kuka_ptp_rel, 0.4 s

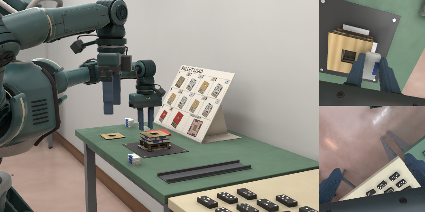R joints 147 50 -115 111 -51 98 -124, 353 -221 272, 0 0 -100, 0 100 0, 110. L joints 95 74 -87 116 -85 96 -17, 387 332 92, 0 0 -100, -87 -50 0, 25. Torso joints 299. Base. Camera 508 -1239 456, -5 98 -18, 100 5 0

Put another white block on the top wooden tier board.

L: PTP_REL {A1 -0.37, A2 1.91, A3 0.43, A4 -2.03, A5 -0.48, A6 0.38, A7 -4.35}
L: GRIP(15.8)
